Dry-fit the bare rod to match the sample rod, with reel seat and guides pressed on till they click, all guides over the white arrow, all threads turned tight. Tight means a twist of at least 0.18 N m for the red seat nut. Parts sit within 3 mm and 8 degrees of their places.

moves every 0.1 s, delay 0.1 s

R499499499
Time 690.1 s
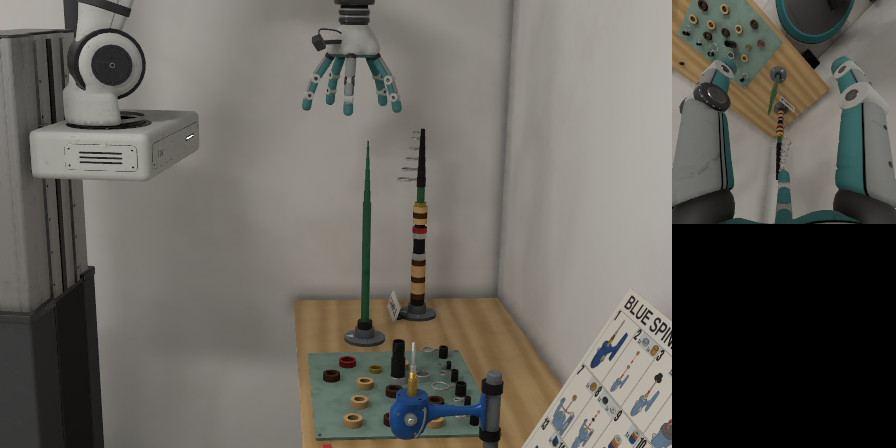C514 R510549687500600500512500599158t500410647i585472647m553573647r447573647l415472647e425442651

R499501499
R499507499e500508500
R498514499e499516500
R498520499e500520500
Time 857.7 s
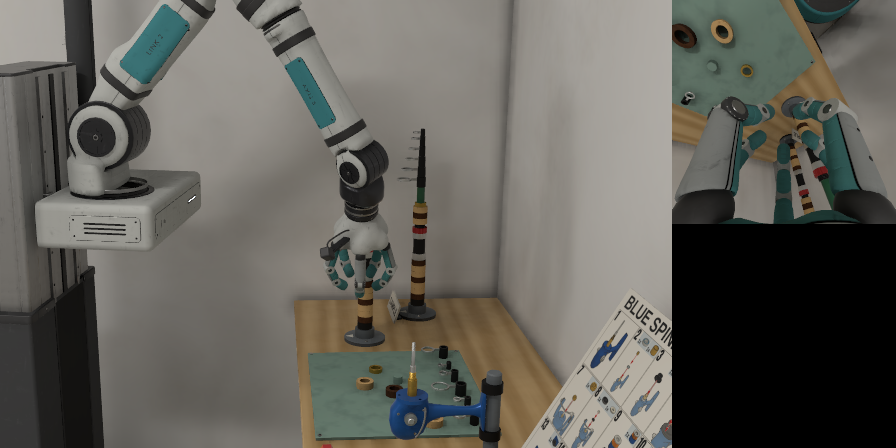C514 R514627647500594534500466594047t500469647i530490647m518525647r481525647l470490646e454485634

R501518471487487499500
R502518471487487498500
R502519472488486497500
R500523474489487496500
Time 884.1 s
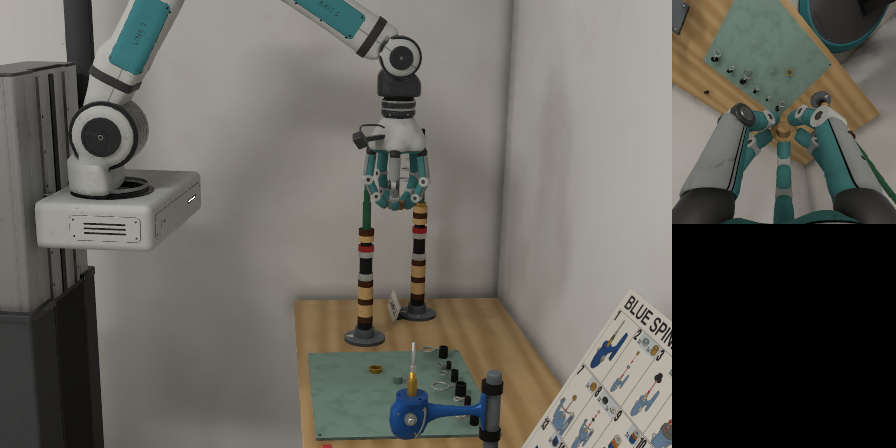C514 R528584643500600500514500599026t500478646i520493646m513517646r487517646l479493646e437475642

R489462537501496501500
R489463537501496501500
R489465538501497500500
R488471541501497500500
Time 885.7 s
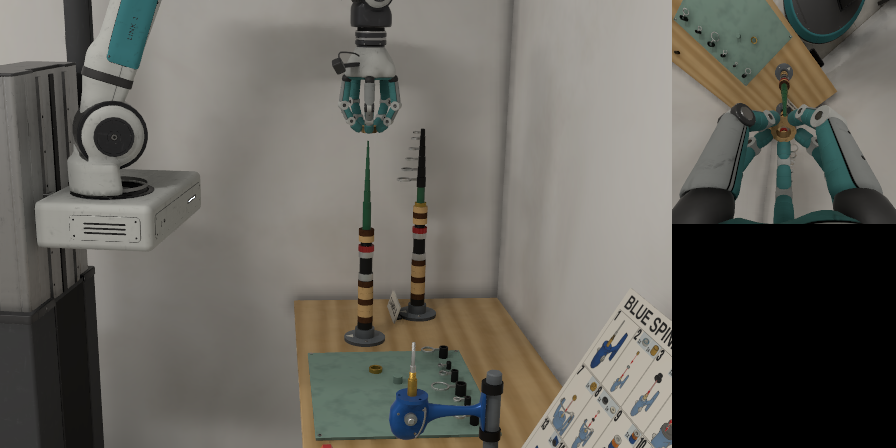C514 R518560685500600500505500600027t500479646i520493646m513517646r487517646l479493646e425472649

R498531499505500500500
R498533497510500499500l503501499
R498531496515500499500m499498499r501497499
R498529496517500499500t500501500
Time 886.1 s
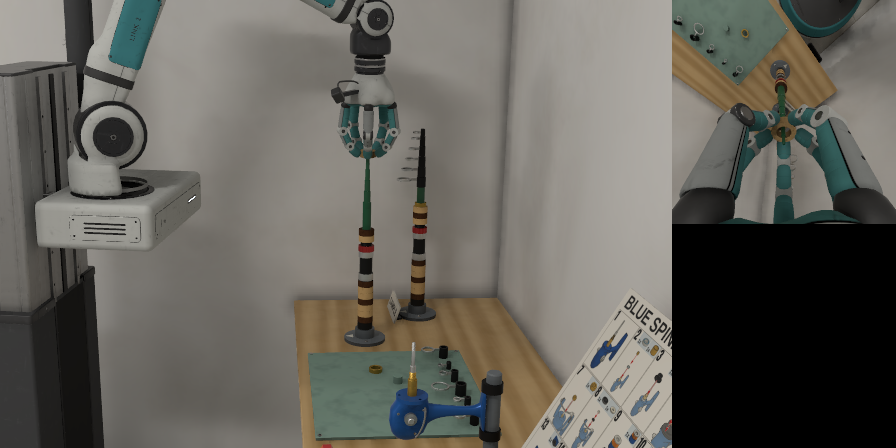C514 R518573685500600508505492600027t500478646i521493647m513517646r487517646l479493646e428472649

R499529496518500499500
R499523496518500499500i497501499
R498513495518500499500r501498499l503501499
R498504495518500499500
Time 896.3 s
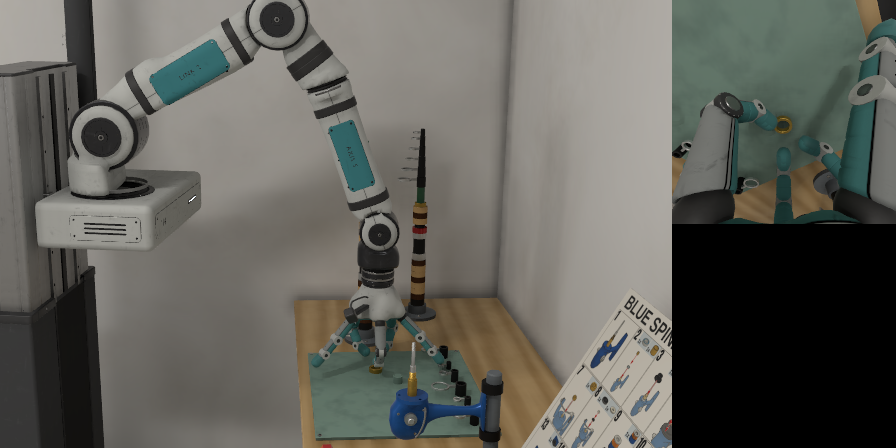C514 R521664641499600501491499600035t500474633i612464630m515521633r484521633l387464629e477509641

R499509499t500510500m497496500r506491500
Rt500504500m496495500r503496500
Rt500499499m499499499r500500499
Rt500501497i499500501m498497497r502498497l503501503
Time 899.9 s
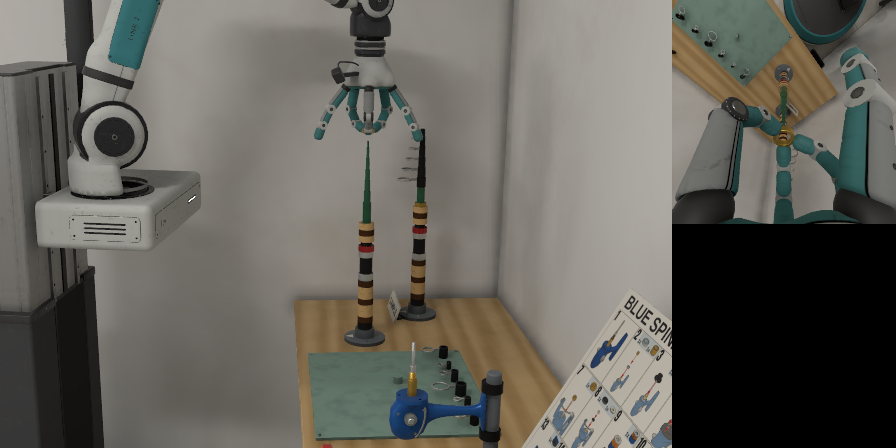C514 R518563685500600500504500600021t500481632i594470643m511515632r489515632l406470643e426472650

R499501499
R499511499t500502500i501499499m499498500l499500499
R499521499501500500500t500501500i503499498m499499500l498499498
R499526499507501499500i505498497r501499499l496498497
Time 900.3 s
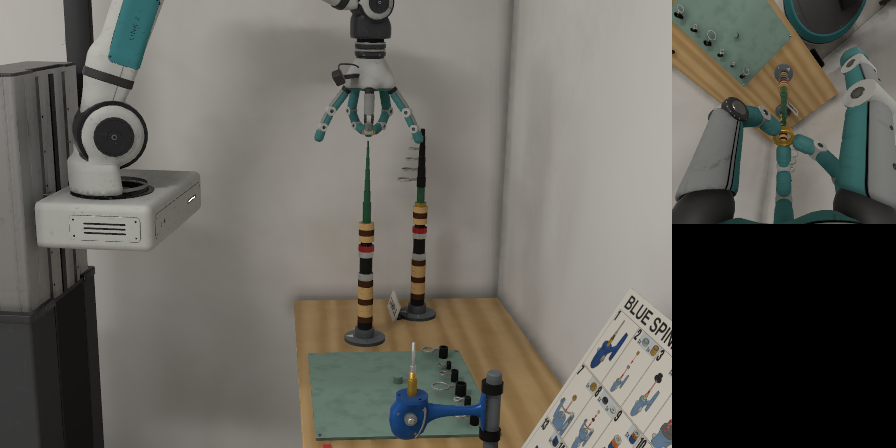C514 R518565685500600500504500600021t500481632i594470643m511515632r489515632l406470643e427472650

R499528498514500499500i506498497l495498497
R498528497518500499500i505498497m500499499l495498497
R498527498519500499500i504499497l495499497
R498521498519500499500i503499498r501499500
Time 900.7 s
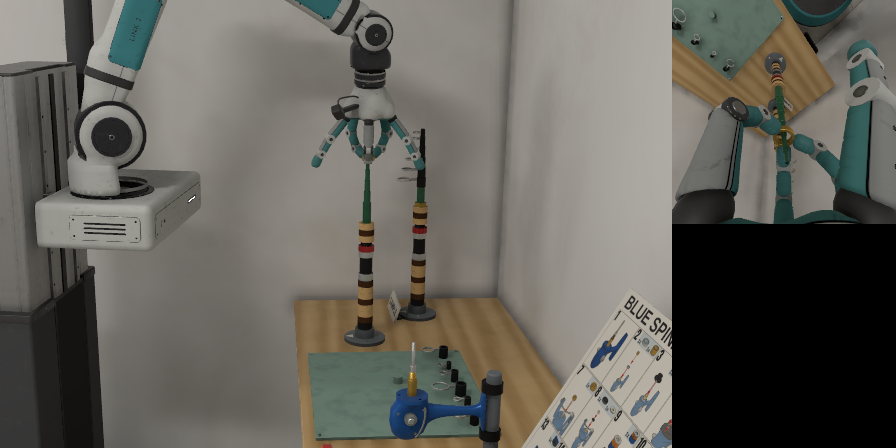C514 R518578685500598518505482598021t500481633i600467639m511515633r489515632l401468640e429473648

R499516498519500499500i503499498l497499498
R499509497519500499500
R499504497519500499500i501500499l498499498
R498502497519500499500t500501499i501500499
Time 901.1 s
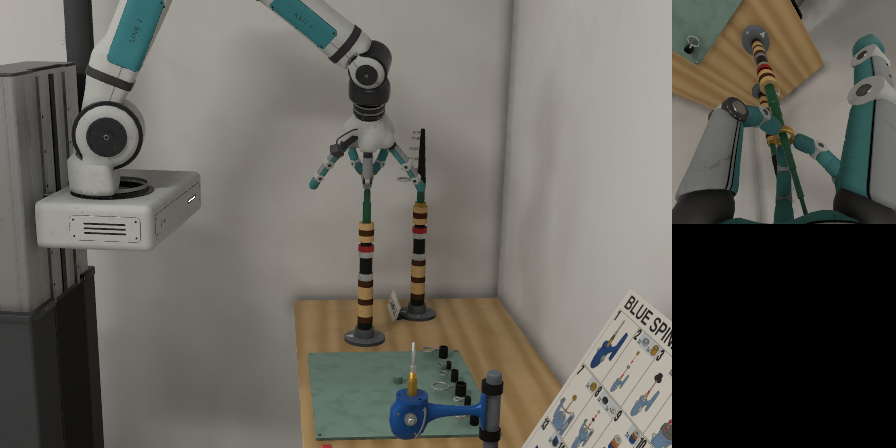C514 R518586686501589545504455589022t500481633i603466637m512515633r489515633l397467637e432474645

R498502498519500499500
R499502498518500499500
R499504498517500499500
R499510498512501499500
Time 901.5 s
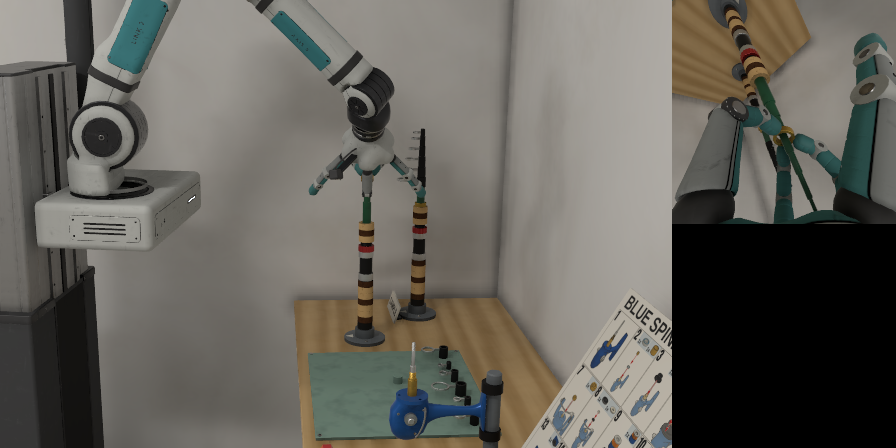C514 R518586686503573568503432573022t500481632i604466636m512515633r489515633l396466636e438476641

R499517499506501500500
R498520499
R498522499i501500499m498499499l499500500
R499522500
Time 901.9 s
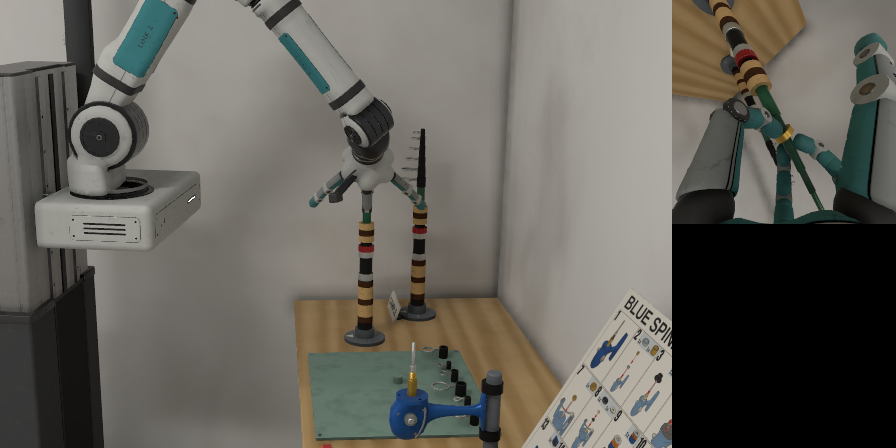C514 R518593685504564576503423564020t500483631i604466636m512515632r489514632l396466636e445479640

R499522500
R499523500495500500500
R499519500491500500500t500499501m499498499r501499499
R499511500t500501499m499499499r501499499
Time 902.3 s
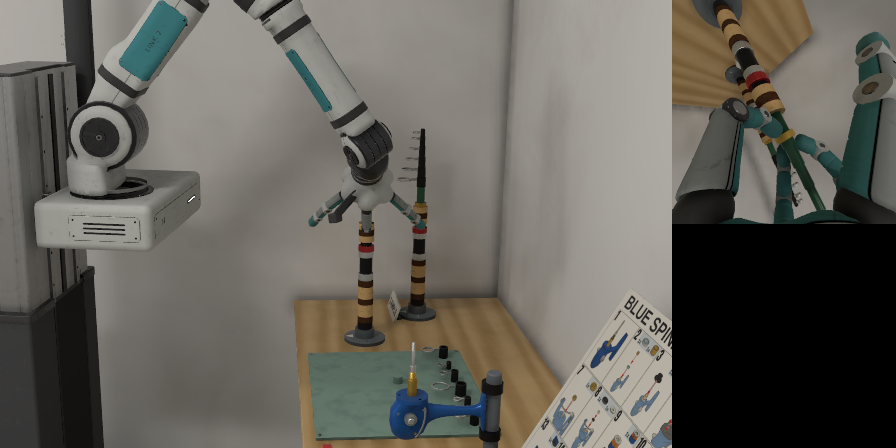C514 R518602685503566575503425566023t500483630i605466635m513517634r488516634l395466636e451482640

R499503500498500500500r501500500
Rt500499500m500500499r500501499
Rt500498501m500501500
Rt500497501r500501499
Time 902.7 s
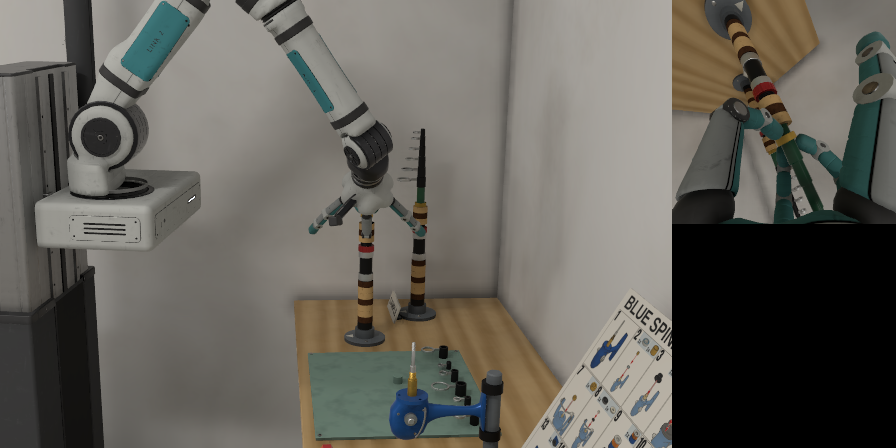C514 R518606685503571571503429571022t500484628i605466635m513517633r488516633l395466636e451483641

Rt500495502m501503500r499503500
Rt500489503i502499498m504506499r496506500l497499498
Rt500484504i505498496m504507499r495507500l495498496
Rt500482506l495498495
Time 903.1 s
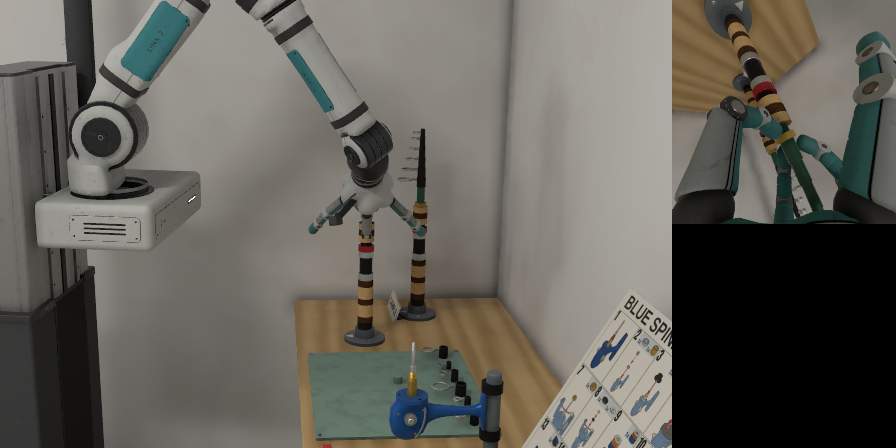C514 R518605685503571571503429571028t500482627i605466635m515520633r486519633l394466635e451482641

Rt500487505m501502500l496499496
R499499499t500499502i503499498l497499497
Rt500504500i503499498l498499498
Rt500505499
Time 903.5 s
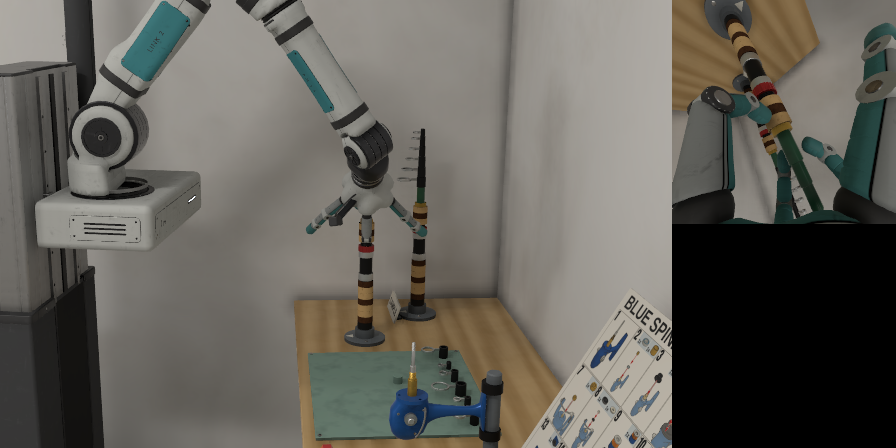C514 R518606685503571571503429571047t500465634i611464631m517524632r483524633l391465633e451483641

Rt500503499l496499496
Rl496499496
hold
R498498498
R498496490498500500500
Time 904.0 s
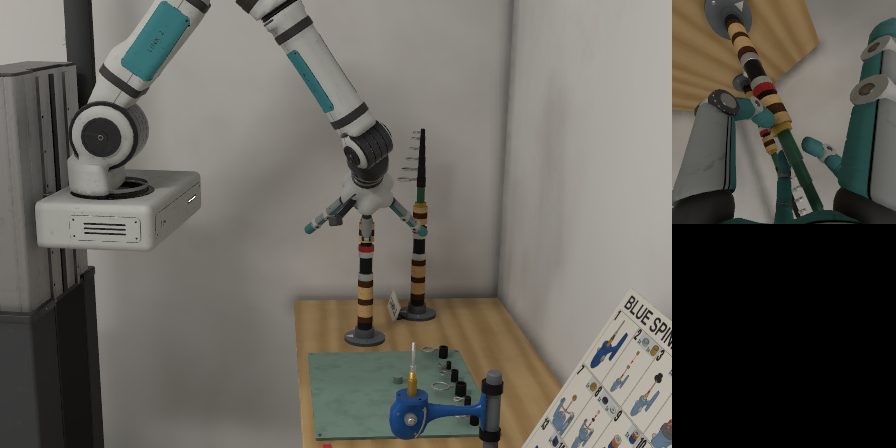C514 R518606685503571571503429571044t500470632i613463629m517524632r483525633l391465632e451483641

R498492481496500500500t500497501m502502501r498502501
R498489470494500500500t500494505m504505505r496505505
R497488462491500501500t500491509m505506508r495506508
R497491458487500501500t500491511m504506509r496505509
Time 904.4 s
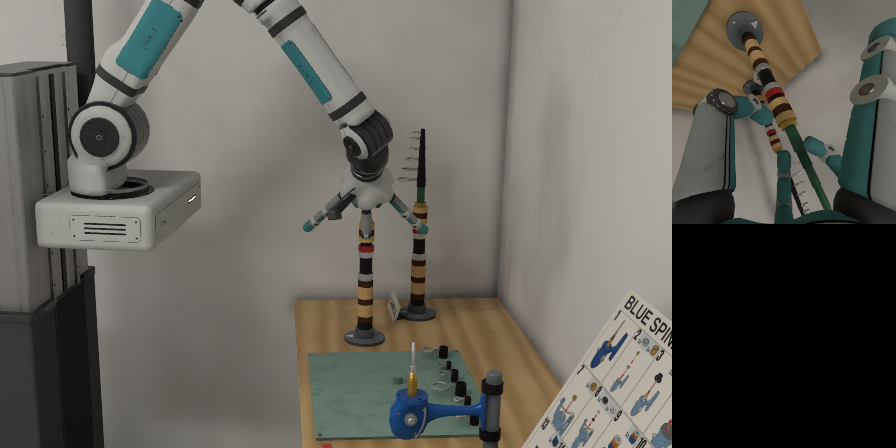C514 R517602675503576565504435576052t500466636i613463629m520527636r480528636l391465632e447480639

R497495459484499500500m504505507r496505507
R498498461483499501500m503504505r497504505
R498499463484500501500
R498499469486500500500
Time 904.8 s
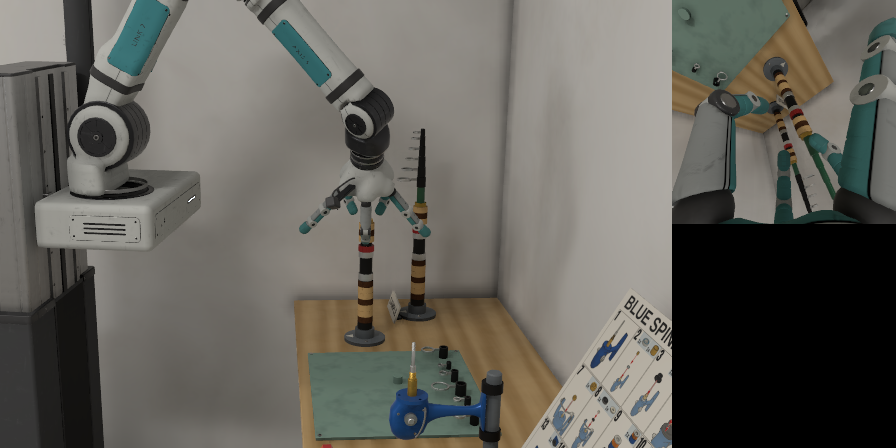C514 R516601657502589546504454588068t500458645i613463629m525534645r475534645l391465632e441477637

R497499476489500500500
R498499487494500501500t500499500
hold
R499500499
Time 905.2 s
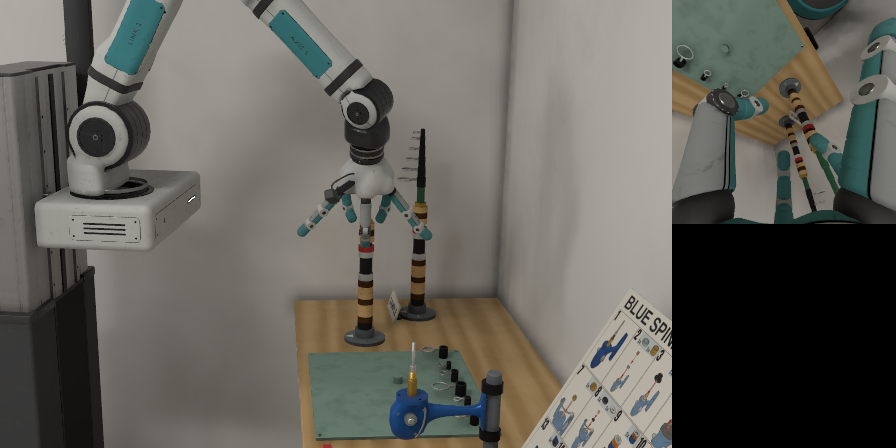C514 R516601648501594535505465594069t500458645i613463629m525535645r475535645l391465632e438476636

hold
Rt500499500
Rt500493502m504505502r496505502
Rt500482505m513518505r487518505
Rt500463503m519526503r481526503
Rt500461499m523531499r478531499
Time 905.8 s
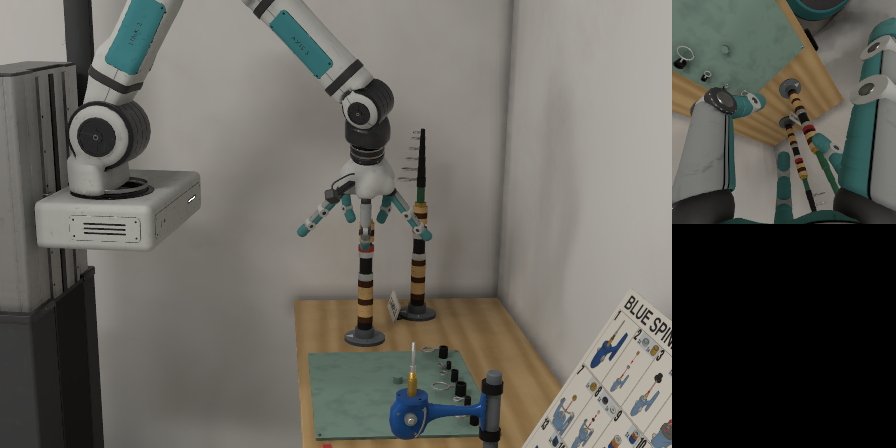C514 R516601648501594535505465594085t500449648i613463629m530541648r470541648l391465632e438476636

Rt500476497r484522496
Rt500487497m509513497
Rt500494498
Rt500496499r499502500
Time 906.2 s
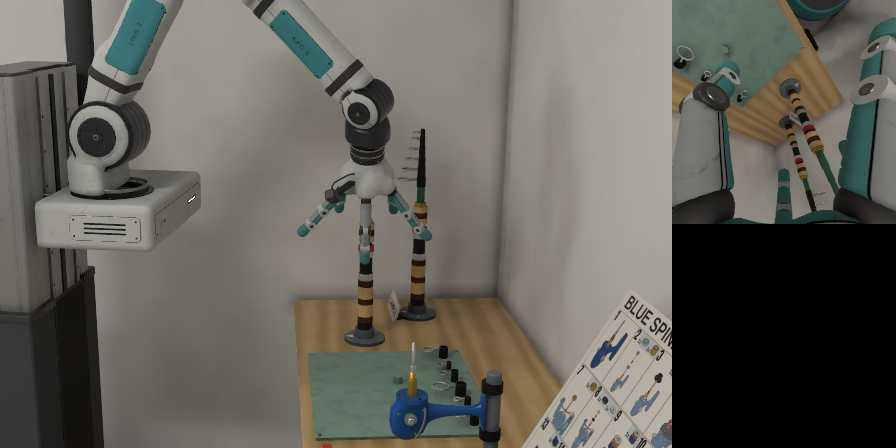C514 R516601648501594535505465594158t500412647i613463629m552571647r448571647l391465632e438476636

Rt500499500
R499500499500500499500t500506500m499499499r502498500
R502503497499499498500t500510500m497496500r504494500
R506506494497499497500t500512500m495493500r505492500
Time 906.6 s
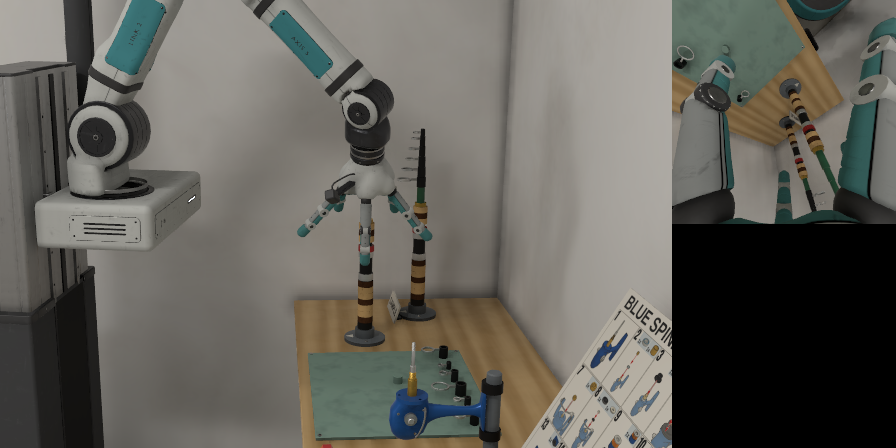C514 R516601648502594535504465594158t500410647i613463629m552572647r448572647l391465632e438476636

R508508492496498497500t500510500m494492500r506492500
R509508491496498496500t500508500m494492500r506492500
R512511489495498496500t500506500m494492500r506492500
R514513487493497496500t500505500m494492500r506491500
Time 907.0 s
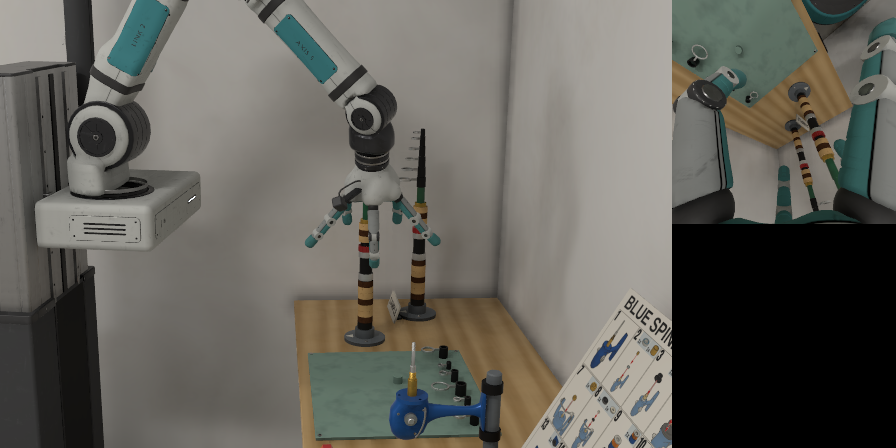C514 R520605645505595530500470595137t500425647i613463629m545563647r455562647l391465632e441477636

R516515486492496496500t500505500m494491500r506491500
R516515486492496497500t500506500m494491500r506491500
R516516486492496498500t500507500m494491500r507491500
R517516486492496499500t500507500m493491500r507491500
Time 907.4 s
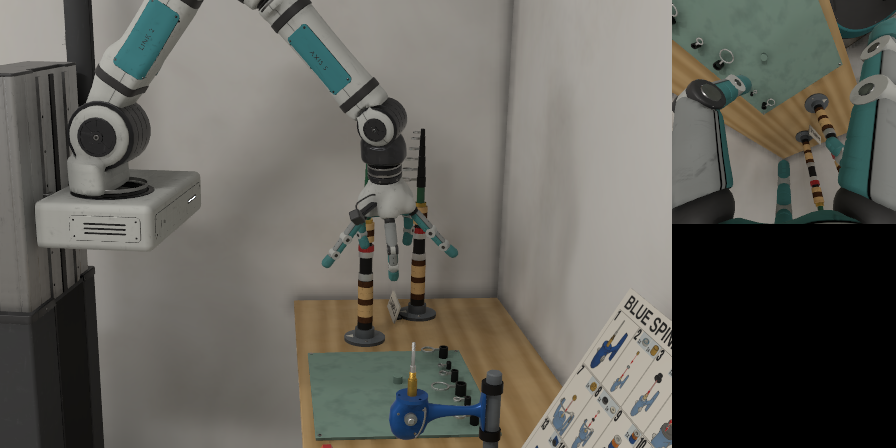C514 R527612639508598520494481598115t500431647i613463629m538553647r462551647l391465632e448481635

R517516485493496500500t500508500m493491500r507491500
R517516485493496501500t500508500m493491500r507491500
R518516486493496502500t500508500m493491500r507491500
R518516487494496502500t500508500m493490500r507490500
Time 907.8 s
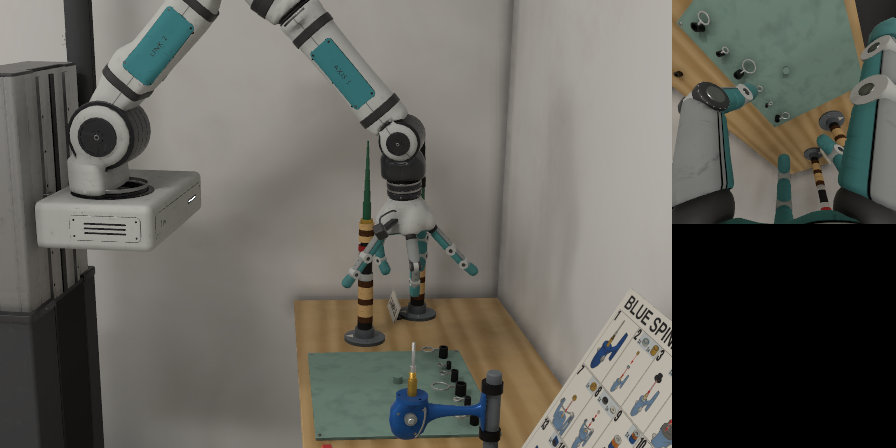C514 R535620632507599509487492599091t500441647i613463629m530542647r470541647l391465632e457487635

R516515487495498503500t500509500m493490500r507490500
R515514487496501503500t500510500m493490500r507490500
R515514487498503502500t500511500m493490500r507490500
R514514488498504502500t500511500m493490500
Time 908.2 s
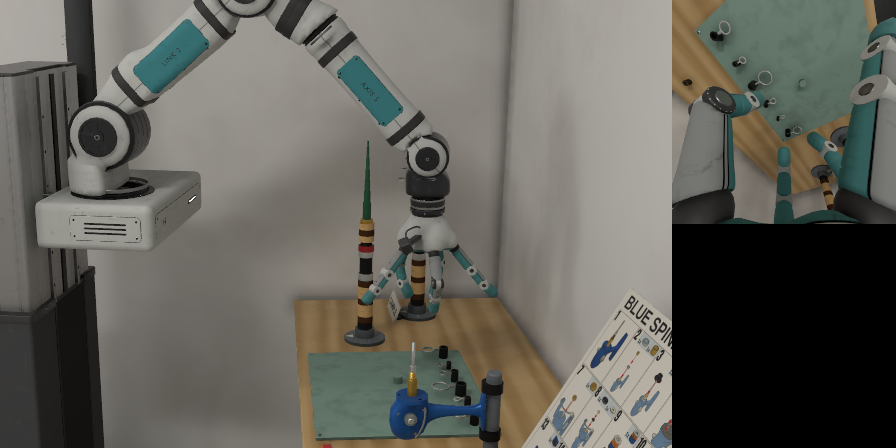C514 R543627627502600502485499599065t500452647i613463629m522531647r479529647l391465632e466496634

R512512490499506501500t500511499m496495499r504495499
R510510491500508500500t500511499m497495499r503496499
R508509491500510499500t500511500
R508509492500510499500t500501499m498498499l497499497
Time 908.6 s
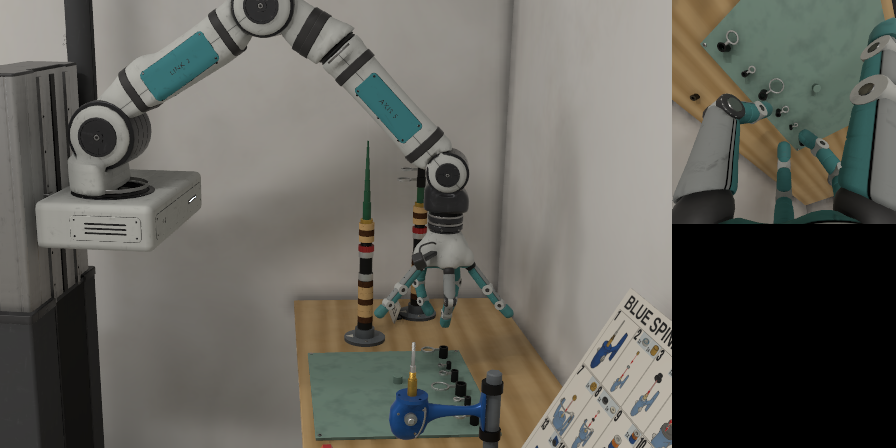C514 R549633622499600500494500600043t500466646i613463629m516522647r484522647l391465632e473503632

R509509492500510500500t500508496i498501502m494492496r506492496l499500499
R509510492500510500500t500502500i500500499m500500501r500500501l497499497
R509511492500509500500i500500499m501501501r499501501
R508512493500508500500t500500502
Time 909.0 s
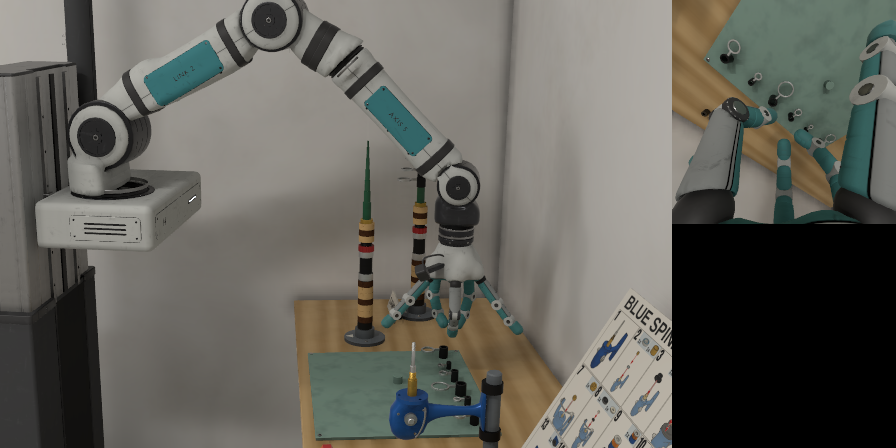C514 R553637618500600500509500600029t500474644i611464631m512517645r488517645l391465633e476509630

R506515494500508499500t500502499i501500500m498498499r501498499
R506516494500508499500t500510496i499500502m494492496r506492496l500500499
R504515495500505500500t500499500i501500500m500501500r500501500l496499497
R502514497500503500500t500498502m503503502r498503502l498499498
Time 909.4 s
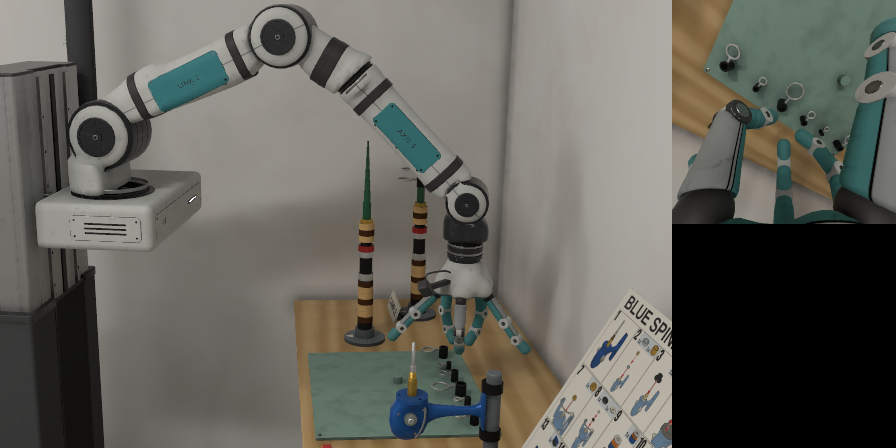C514 R557644616500600501522500598027t500477645i613463629m512517645r488517645l391465633e480515628

R500513498i500500499r496505502l495498495
R500511499
R499507500i501499498
Ri504499496m500501500
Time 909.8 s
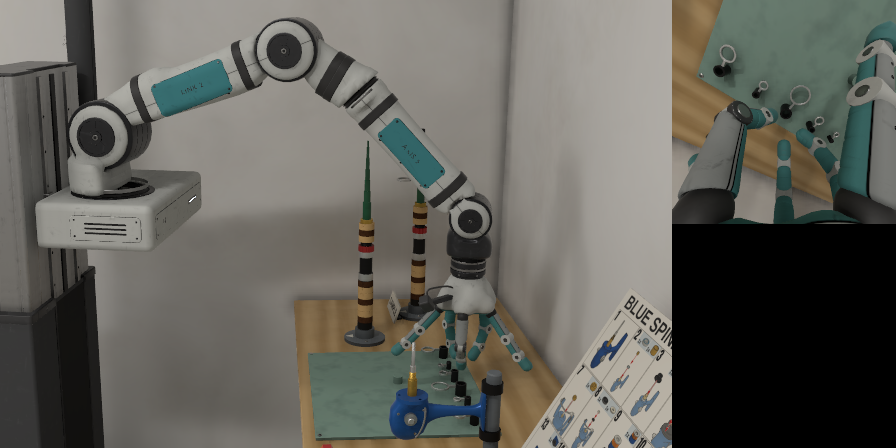C514 R558650615499600501525500597033t500475647i610464632m515519647r486520646l391464633e482520627

Ri504499496
hold
R499500499
R499505500
R498512502
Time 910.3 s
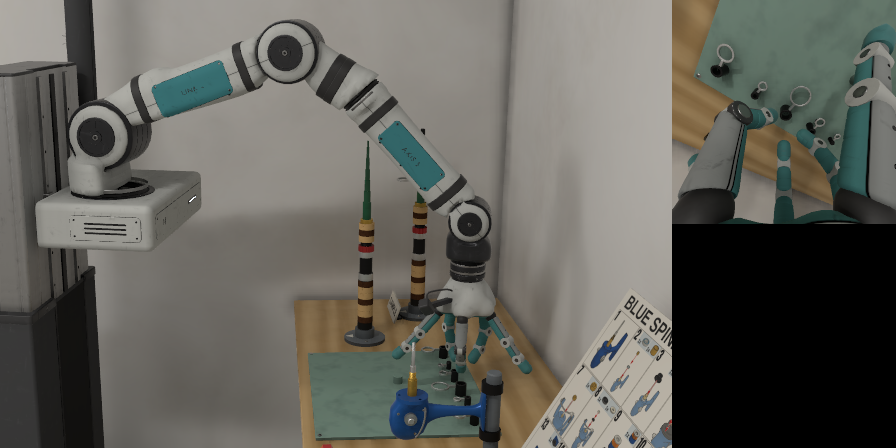C514 R558651615500600501524500597034t500475647i610465632m515520647r485520646l391464633e482521627

R498518503
R499521502t500502500i503499497m499498500r501499500
R499519500t500505500m497495500r503496500
R498515500t500508500m495493500r505494500
